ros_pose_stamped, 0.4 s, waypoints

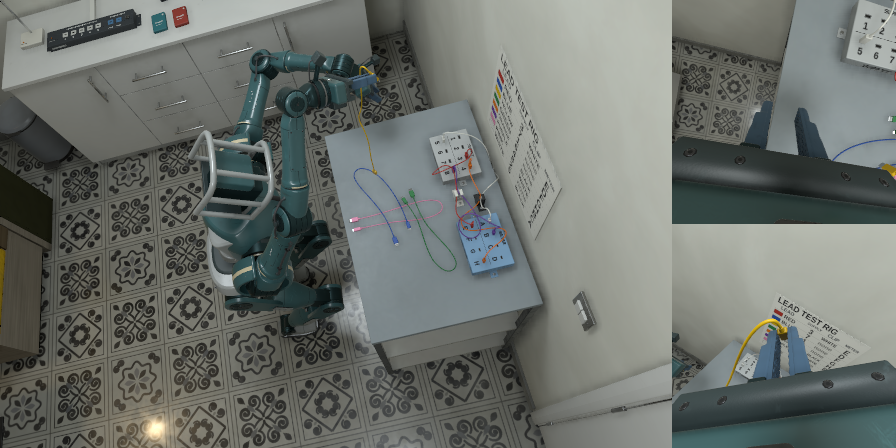R 481 55 652, 91 28 -32, 41 -74 53, 11. L 525 356 177, 44 0 -90, 0 -100 0, 29. Base. Camera 404 -770 1699, -7 41 -91, 97 -19 -16
right_pose: {position: {x: 0.4814, y: 0.0551, z: 0.6522}, orientation: {x: 0.731, y: 0.352, z: 0.578, w: 0.087}}
right_gripper: {position: 0.0108}
left_pose: {position: {x: 0.5250, y: 0.3560, z: 0.1770}, orientation: {x: -0.974, y: 0.000, z: -0.226, w: 0.000}}
left_gripper: {position: 0.0288}
base: {forward: 0.0000, left: 0.0000, turn_left: 0.000}

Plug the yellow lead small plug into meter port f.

right_pose: {position: {x: 0.4814, y: 0.0554, z: 0.6521}, orientation: {x: 0.731, y: 0.352, z: 0.578, w: 0.087}}
right_gripper: {position: 0.0000}
base: {forward: 0.0000, left: -0.0001, turn_left: 0.000}
